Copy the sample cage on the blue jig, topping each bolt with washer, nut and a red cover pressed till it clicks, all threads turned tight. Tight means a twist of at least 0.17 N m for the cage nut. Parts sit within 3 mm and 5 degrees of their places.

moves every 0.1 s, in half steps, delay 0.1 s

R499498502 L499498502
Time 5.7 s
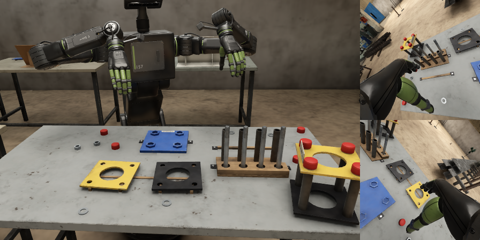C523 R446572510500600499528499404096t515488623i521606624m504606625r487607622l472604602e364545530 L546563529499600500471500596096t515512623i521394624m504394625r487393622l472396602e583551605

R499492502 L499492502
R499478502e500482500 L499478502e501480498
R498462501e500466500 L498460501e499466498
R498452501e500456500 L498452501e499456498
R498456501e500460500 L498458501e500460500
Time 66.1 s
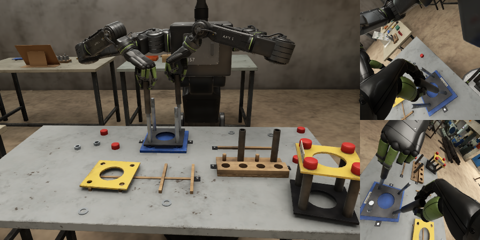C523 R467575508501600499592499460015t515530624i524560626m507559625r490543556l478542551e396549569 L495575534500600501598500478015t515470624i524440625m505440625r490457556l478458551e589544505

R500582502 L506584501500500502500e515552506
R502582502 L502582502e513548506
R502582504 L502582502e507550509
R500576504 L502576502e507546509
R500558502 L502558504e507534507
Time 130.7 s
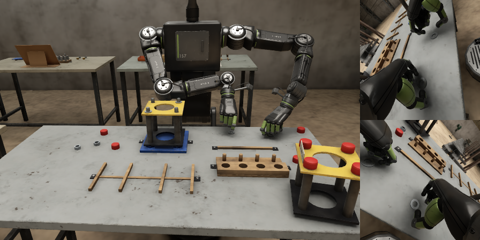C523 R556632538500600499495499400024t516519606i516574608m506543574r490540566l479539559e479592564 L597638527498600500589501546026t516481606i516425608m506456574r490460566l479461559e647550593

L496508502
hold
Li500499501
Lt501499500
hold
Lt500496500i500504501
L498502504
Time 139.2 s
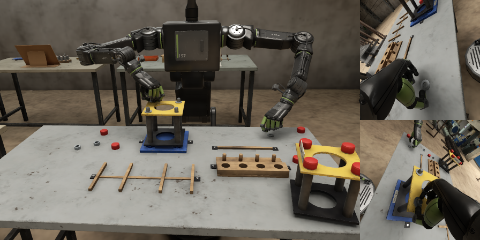C523 R469598533500600499592500461012t517527607i518565608m506544564r490543557l478541552e389554590 L596633528499600500589501546026t516481607i516425607m506456574r490460566l479461559e647548595

hold
hold
R498502502502502500500t500502499i500497499
R498502502502504500500t500500501i500499500
Rt500498500i500502500
Rt500495501i500505500
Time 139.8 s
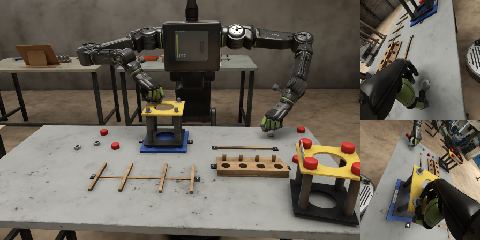C523 R469598533500600500591500459013t517527607i518564608m506544564r490543557l478541552e389554590 L596633528499600500589501546026t516481607i516425607m506456574r490460566l479461559e647548595

Rt499491500i499511500m500500502r500500502l500500502
R500496504t498490500i498511500m500499506r500498503l500499504
R498480504t498491499i498509499m500499507r500497504
R496464502t500497499m500500506r500499503l501498504
R484464498t501502499i500499500m500500504r500500502
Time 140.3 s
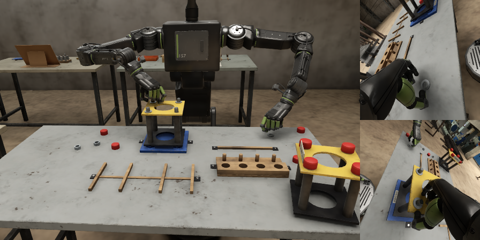C523 R469596534500600500591500459029t515516607i516577607m506543571r490540561l478540556e389553590 L596633528499600500589501546026t516481607i516425607m506456574r490460566l479461559e647548595

R467474492t501503499r500500502l501499503
R440482483t501503500i500497501r500500502
R415484476m500500501r500500502
R402486473500498500500i500499500r500500502
R398486471r500500502e491486523
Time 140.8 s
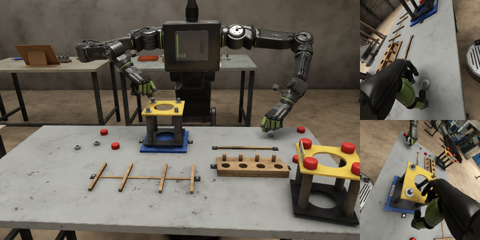C523 R454590529500600500591500459025t517519607i516575608m506543574r490540564l479539559e386550596 L596633528499600500589501546026t516481607i516425607m506456574r490460566l479461559e647548595

R402486471e494486515
R404484469
R416486473
R433490480
R465494490
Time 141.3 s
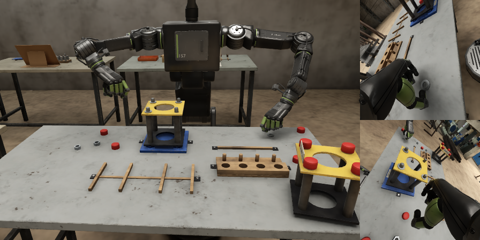C523 R430587520500600500592500460024t517520607i516574608m506543574r490540566l479539559e385549598 L596633528499600500589501546026t516481607i516425607m506456574r490460566l479461559e647548595

R490496499
hold
hold
R500498502
hold
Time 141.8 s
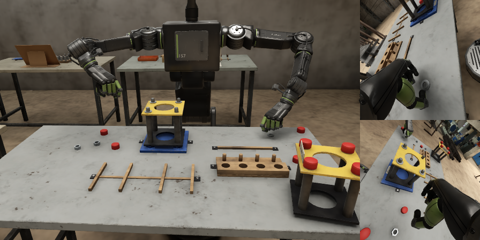C523 R427587519500600500592500460024t517520607i516574608m506543574r490540566l479539559e385548598 L596633528499600500589501546026t516481607i516425607m506456574r490460566l479461559e647548595

L500500502
R500500500
hold
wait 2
L502510502
L502520500
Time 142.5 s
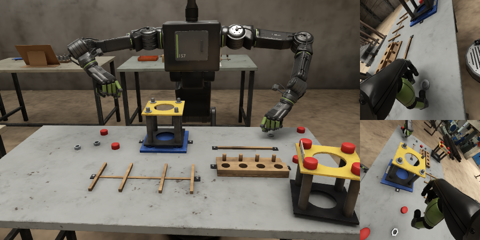C523 R427587519500600500592500460024t517520607i516574608m506543574r490540566l479539559e385549597 L596633528499600500589501546026t516481607i516425607m506456574r490460566l479461559e647548595

L500526500
L500524502
L502518502500500500500
L500510502
L500506502t501500500
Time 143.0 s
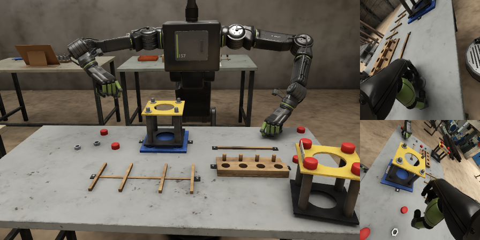C523 R427587519500600500592500460024t517520607i516574608m506543574r490540566l479539559e385549597 L597639527498600501589501546026t516481606i516426607m506456574r490460566l479461559e646551593

hold
hold
L500504502t500495500i500504501
L500502502
Li500504501
Li500504501
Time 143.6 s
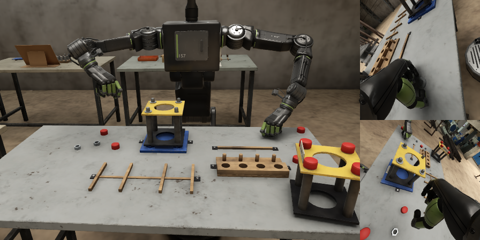C523 R427587519500600500592500460024t517520607i516574608m506543574r490540566l479539559e385549597 L596639527498600500589501546020t517477606i517429607m506456574r490460566l479461559e646551593

Li500504501
Lt501498501i501504501
Lt501497500i501504500
Lt501496500i501504500
Lt501496500i500504501
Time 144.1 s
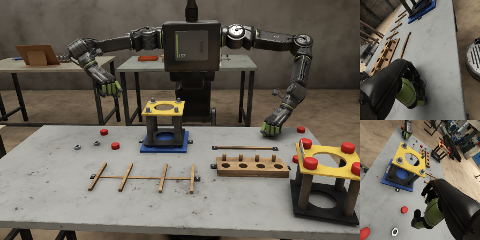C523 R427587519500600500592500460024t517520607i516574608m506543574r490540566l479539559e385549597 L596639527498600500589501546015t517475606i518434607m506456574r490460566l479461559e646551593

Lt500499500i500501500
Lt500497499i500503499m500500497r500500497l500500498
hold
Lt500496499i500505499m500500497r500500497l501500497
L500500502m500500497r500500497
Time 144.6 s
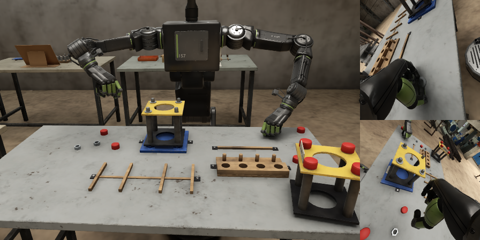C523 R427587519500600500592500460024t517520607i516574608m506543574r490540566l479539559e385549597 L597639527498600500589501546014t517474606i517434607m506456571r490460563l479461557e646551593

L500492502m500500497r500500497l501499498
L498484502m500500497r500500497l500500498
L488474499
L469466495m500500497r500499498l500500498
L443454491
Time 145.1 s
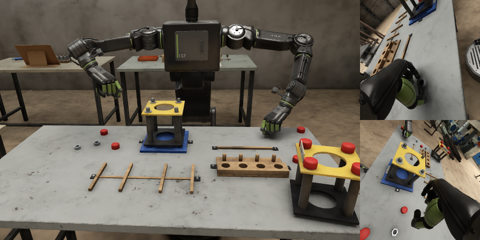C523 R427587519500600500592501460024t517520607i516574608m506543574r490540566l479539559e385549597 L594634527499600501589501546014t517474607i517435608m506456567r490460560l479460554e647550593

L418446487
L408442484m500499499r500499499l500499499e487506461
R500498502 L405442483
L405442483
L406446485r499499499
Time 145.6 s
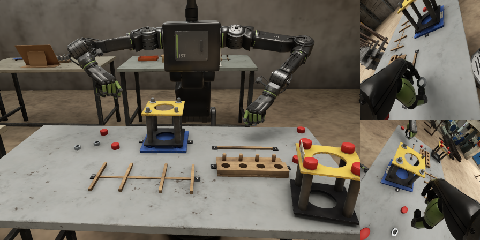C523 R427587519500600500592500460024t517520607i516574608m506543574r490540566l479539559e385549597 L570620522499600501589500545014t517473607i517435608m506455565r490459558l478459553e643552584

L403444483
L403446483
L403448483
L401450483e445504422
L401450483
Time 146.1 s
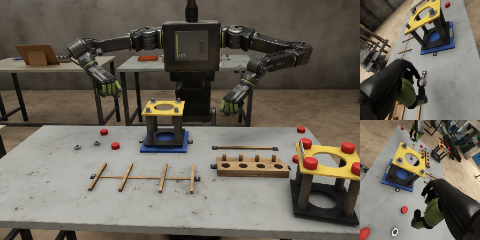C523 R427587519500600500592500460024t517520607i516574608m506543574r490540566l479539559e385548597 L544606517499600501589500545014t517473607i517435608m506455565r490458558l478459553e632556564

L401452483
L401454481
L401456479
L401458479
L401462479e409480442
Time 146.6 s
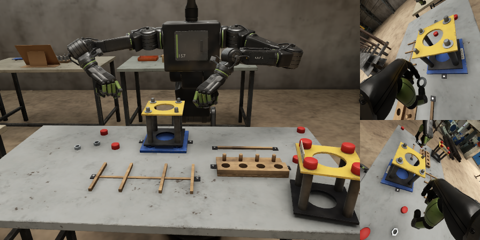C523 R427587519500600500592500460024t517520607i516574608m506543574r490540566l479539559e385548598 L517594511499600501589500546014t517473607i517435608m506455565r490458558l478459553e611555545

L399466477
L403476477
L421494481
L442508487
L473510493
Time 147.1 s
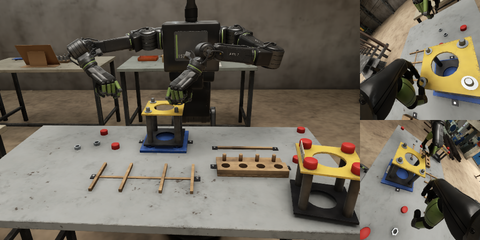C523 R426587519500600500592500460024t517520607i516574608m506543574r490540566l479539559e385549598 L494591505500600501589500546014t517473607i517435608m506455565r490458558l478459553e589552535

hold
hold
hold
hold
L500498502
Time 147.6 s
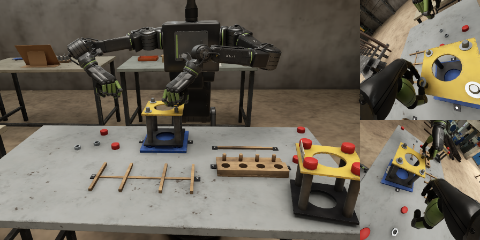C523 R427587519500600500592500460024t517520607i516574608m506543574r490540566l479539559e385549598 L493591505499600501589500546014t517473607i517435608m506455565r490458558l478459553e588553535

L502500502
L504502500
L506506499
L504512502
L504520502
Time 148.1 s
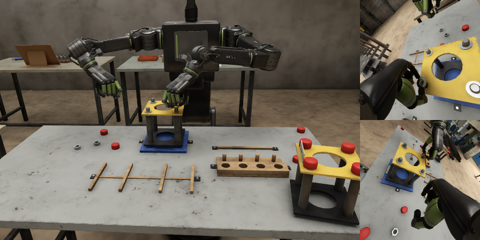C523 R427587519500600500592500460024t517520607i516574608m506543574r490540566l479539559e385549598 L493593504499600501589500546014t517473607i517435608m506455565r490458558l478459553e588554535

L502526502
L502522502
L500514504500500498500t500497499i501505498
Lt501497499i501504499
hold
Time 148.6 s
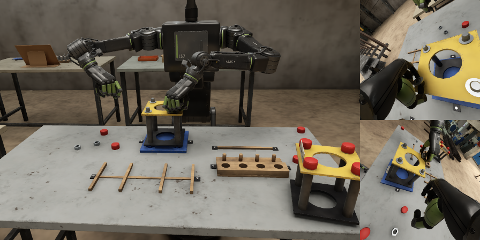C523 R427587519500600500592500460024t517520607i516574608m506543574r490540566l479539559e385549598 L493598504500600501589500546009t517470605i518439607m506455565r490458558l478459553e588556536

Lt501497500
Li500504499
hold
Li500503499
Lt500500499i500499500
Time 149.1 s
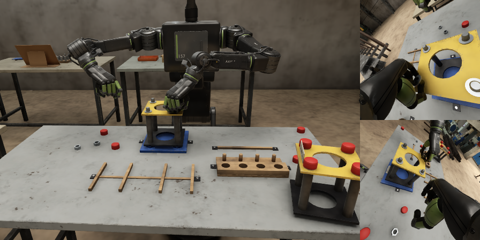C523 R427587519500600500592500460024t517520607i516574608m506543574r490540566l479539559e385549598 L493598504500600501589500546006t517468606i518441607m506455565r490458558l478459553e588556536

L502498502t500502500i500496500
Lt500505500i500495500
Lt499507500i499493500
Lt499510501i498490500m500501504r500501504l500501503
Lm500500506l500501504
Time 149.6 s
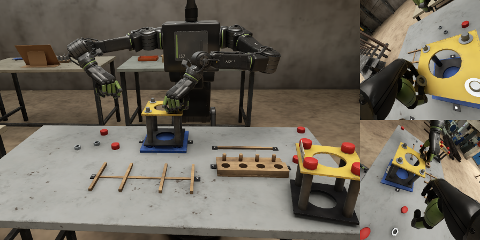C523 R427587519500600500592500460024t517520607i516574608m506543574r490540566l479539559e385549598 L493598504500600501589500546018t516476606i517432607m506455566r490459558l478459553e588556536

Lt500504501m500500506l500501503
Lm500501505r500500502
Li500499501r500500502l501500502
Lm500501502
Lm500500501r500500502
Lr500500502l500500502
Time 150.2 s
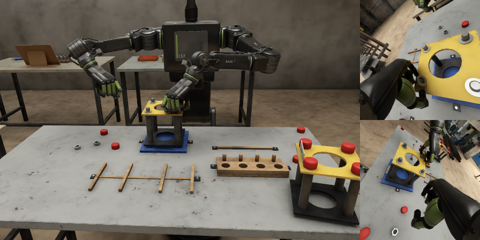C523 R427587519500600500592500460024t517520607i516574608m506543574r490540566l479539559e385549598 L493598504500600501589500546024t516480607i517427608m506457574r490459565l478461559e588556536

hold
Lr500500502
Lr500501501
hold
L504498504
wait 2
L502498502500502500500
L501496506500506500500
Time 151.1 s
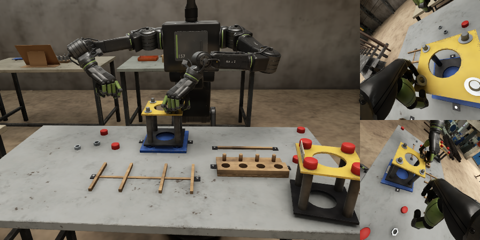C523 R427587519500600500592500460024t517520607i516574608m506543574r490540566l479539559e385549598 L493598504500600501589500545024t516480607i517427608m506457574r490460566l478461559e588556536

L499494508500508500500
L499494510500510500500
L499494510500510500500
L499494512500512500500
L499494510500510500500
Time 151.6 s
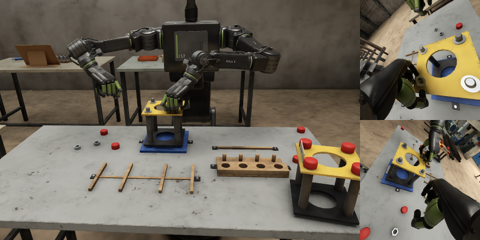C523 R427587519500600500592500460024t517520607i516574608m506543574r490540566l479539559e385549598 L493597506500600501593500538024t516480607i517427608m506457574r490460566l478461559e588556536

L499496508500506502500
L500498504
hold
hold
Lt500496500i500504500
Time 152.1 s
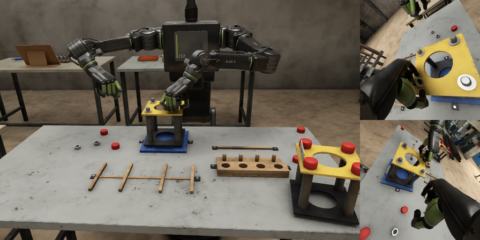C523 R427587519500600500592500460024t517520607i516574608m506543574r490540566l479539559e385549598 L492596507499600501594500534024t516480607i517427608m506457574r490460566l478461559e588556536

Lt501494500i501505500
Li501505500
Li501505500
Li500505500
Lt500499500i500505500
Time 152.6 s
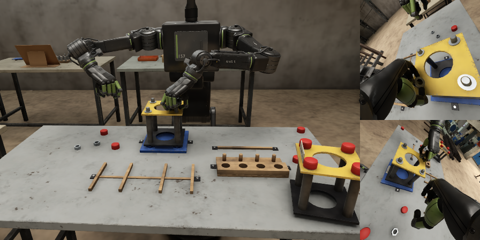C523 R427587519500600500592500460024t517520607i516574608m506543574r490540566l479539559e385549598 L492596507499600501594500534015t517474607i518433608m506457574r490460566l478461559e588556536

Lt499501499i500501499
Lt500498498i501503498m500500498r500499498l501500498
Lm500500497r500500497
Lt500496499i500504499m500500497l501500497
Li500504499m500500497r500500497
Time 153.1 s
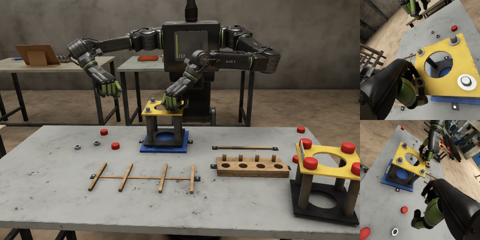C523 R427587519500600500592500460024t517520607i516574608m506543574r490540566l479539559e385549598 L492596507499600501594500534013t517474606i518435607m506457571r490460564l479460558e588556536

Lm500500497r500500497l501500498
Li501505498m500500497r500500497l500500498
L502496502t500498499m500500497r500500497l500500498
L502486502
L502472502m500499498r500499498l500499498
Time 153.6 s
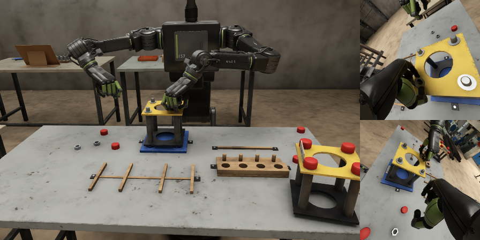C523 R427587519500600500592500460024t517520607i516574608m506543574r490540566l479539559e385549598 L492596507499600501594500534013t517473606i518435608m506457567r490460560l479460554e588556536

L502464502
L504466504
L525478511m500500499r500499499l500499499e518484502
L552494518
L577514525
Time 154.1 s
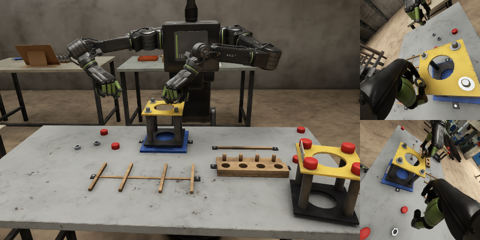C523 R426587519500600500592500460024t517520607i516574608m506543574r490540566l479539559e385549598 L495589508499600501594500534013t517473606i518435608m506456565r490459558l478459552e593552536

L592532534
L588552534
L574570532
L560588529
L549594527e543534539
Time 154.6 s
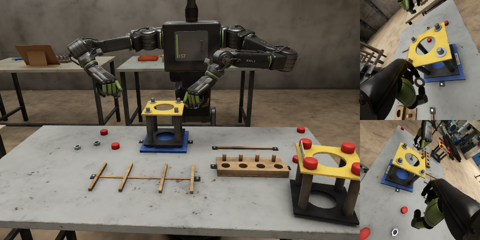C523 R427587519500600500592500460024t517520607i516574608m506543574r490540566l479539559e385549598 L517603516499600501594501534013t517473606i518435608m506456565r490459558l478459552e613561548

L547598523e537532538
L547596521e530532537
L542588519
L534572514
L519542508
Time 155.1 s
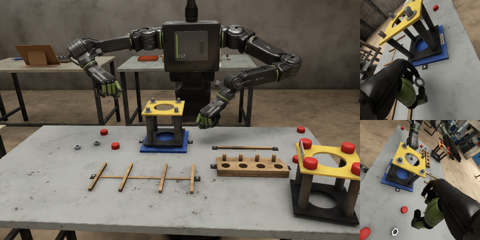C523 R427587519500600500592500460024t517520607i516574608m506543574r490540566l479539559e385549598 L528628522499600501594501534013t518473606i518435608m506456565r490459558l478459552e621568557

L508516503
hold
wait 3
L500496502
hold
L500496500
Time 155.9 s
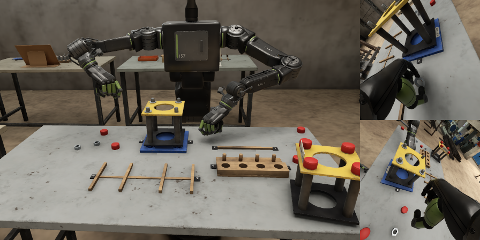C523 R427587519500600500592500460024t517520607i516574608m506543574r490540566l479539559e385549597 L529632522499600501594501535013t518473606i518435608m506456565r490459558l478459552e621569558

hold
hold
hold
L500512502
L500522502
L502524502
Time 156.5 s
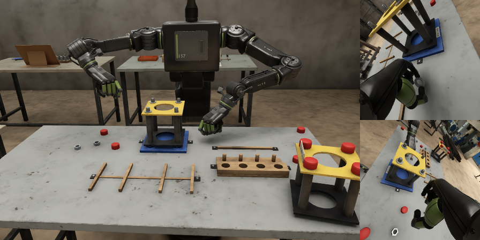C523 R427587519500600500592500460024t517520607i516574608m506543574r490540566l479539559e385549597 L529633522499600501594501535013t518473606i518435608m506456565r490459558l478459552e621570558

L502520502
L502514502
L502508498
L503506494
L504508496
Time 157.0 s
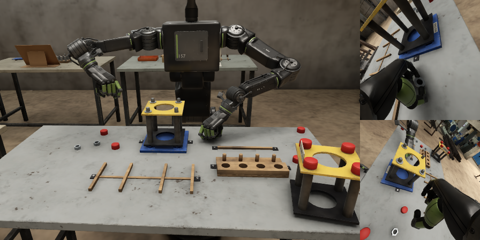C523 R427587519500600500592500460024t517520607i516574608m506543574r490540566l479539559e385549598 L529638521499600501594501535013t517473606i518435608m506456565r490459558l478459552e620572558

L504504498
hold
Lt500497500i500503500r500499500
hold
Li500502500
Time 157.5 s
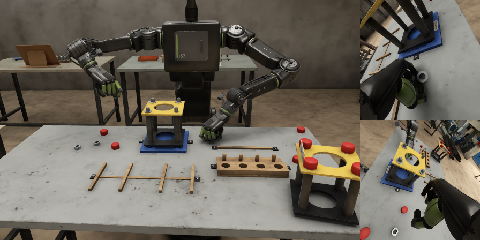C523 R427587519500600500592500460024t517520607i516574608m506543574r490540566l479539559e385549597 L529639521499600501594501535007t517470606i518440606m506456565r490458557l478459552e620572558

Li500500501l501500501
Lt500505501i499494501m500500504r500502503
Lt499510502i498487501m500501507r500502507l501502505
L500500502t499511501i498485501m500501508r500500505l501502506
Lt499509500i498488500m500500506r500500504
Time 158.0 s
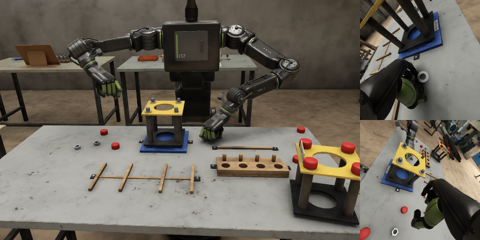C523 R427587519500600500592500460024t517520607i516574608m506543574r490540566l479539559e385549597 L529639521499600501594501535016t517475607i517433607m506457570r490460562l479460555e620572558

Lt499507500i499492500r500500502l500501502
Li499494501l500500502
Lt501503500r500500502l500500501
Lt500499500i500501500r500500501
Lt501496499i501505499m500500497r500500498l500500498
hold
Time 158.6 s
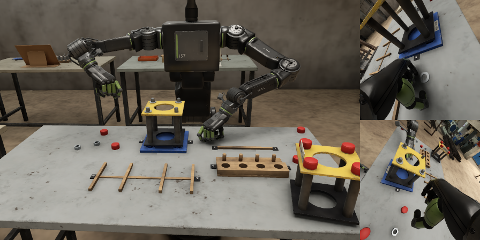C523 R427587519500600500592500460024t517520607i516574608m506543574r490540566l479539559e385549597 L529638521499600501594501535028t516482606i516423607m506456574r490460566l479461559e620572558

Lm500500497r500500497l501500497
Lt500497500i500502500m500500497r500500497
L502496502m500500497l501500498
L502488502i500501501m500500497r500500497l500500498
L498484504t500501501i500499501m500500497
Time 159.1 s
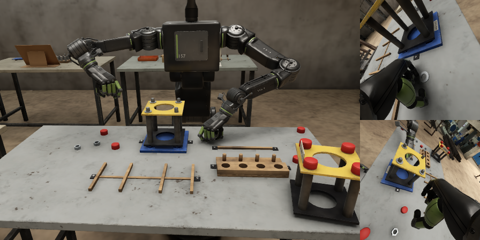C523 R427587519500600500592500460024t517520607i516574608m506543574r490540566l479539559e385549597 L529638521499600501594500535020t516477606i517429606m506456568r491460561l479461555e620572558

L491488511t500504501i499497501m500500506r500500503l500500502
L486494516m500500506l500501503
L486500518m500500506
L489506513i500499500r499500502l500500502
L497510508r499500502
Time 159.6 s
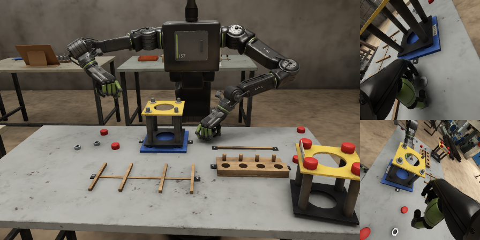C523 R427587519500600500592500460024t517520607i516574608m506543574r490540566l479539559e385549598 L526637524499600501594501535025t516481607i516426607m506456574r490460564l479462558e619573558

L500510504
L502506502l500500501
L502504502r500500501
hold
Li500500501
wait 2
Lt500496500i500504501
L502502502
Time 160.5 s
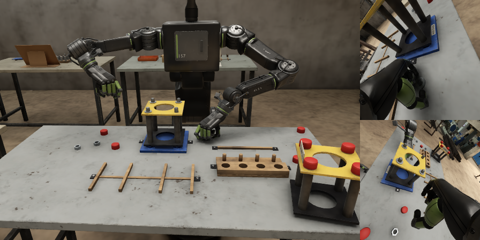C523 R427587519500600500592500460024t517520607i516574608m506543574r490540566l479539559e385549597 L526639524499600501594501535025t516481606i517426607m506457574r490460566l479461560e618574558

Li500504501
Li500504501
L504502502t501497500i501504500
Li501505500
Lt501497500i501504500
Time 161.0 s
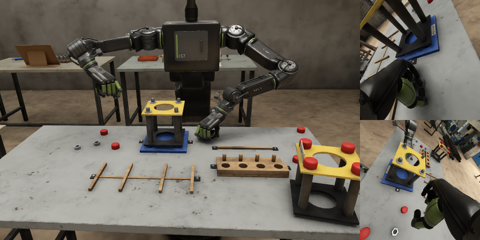C523 R427587519500600500592500460024t517520607i516574608m506543574r490540566l479539559e385549597 L526639524499600501594501535017t517476606i517433607m506457574r490460566l479461560e618574558

Lt500497500i500504501
Lt500501500i499500500
Lt500499499i500502499m500500499r500500499l500499499
Lt500497499i500502499m500500497r500500497l501500497
Lt500496499i500503499
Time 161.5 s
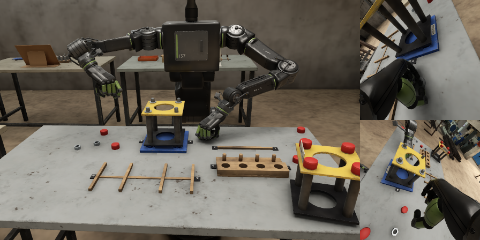C523 R427587519500600500592500460024t517520607i516574608m506543574r490540566l479539559e385549597 L526639524499600501594501535014t517474606i518435607m506456573r490460565l478461558e618574558

Lm500500497r500500497l501499497
Lm500500497r500500497l501499497
L502500502m500500497
L502492502m500500497r500500497l500500498
L502482500
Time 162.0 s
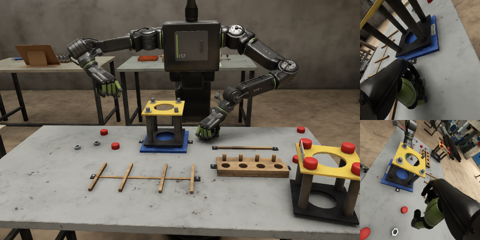C523 R427587519500600500592500460024t517520607i516574608m506543574r490540566l479539559e385549597 L526638524499600501594500535013t517473606i517434607m506456568r490460560l479460554e619574558

L498470498t500499499m500500497r500499498l500499498
L495458494t500500499i500503499m500499498l500499499
L486434485t500499500i500503500m500499500r500498500l500500501e491470477
L475414477m500500501r500499501
L469404471t500496501i500503501m500501508r500501507l500502507
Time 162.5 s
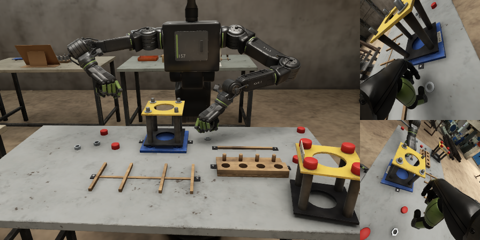C523 R427587519500600500592500460024t517520607i516574608m506543574r490540566l479539559e385549598 L523624521499600501594501535011t517472606i518438607m506456566r490458559l478460554e617568554

L468402469t500495501i500504501m500501508
L466402468i500504501r500501505
L467414472t501496500i501505500
L482450484i501505500
Lt500497500i500505500
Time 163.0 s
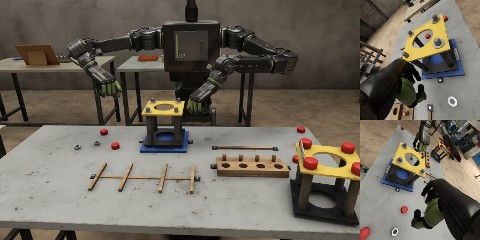C523 R427587519500600500592500460024t517520607i516574608m506543574r490540566l479539559e385549598 L515603513499600501594500534000t518466607i519444608m506457574r490460566l478461560e610559545

L504498502t500497500i501505500
Lt500497500
Lt500501500i500498500
L509514509500496500500t499513499i497481499
L518538520500490500500t499517499i497478499
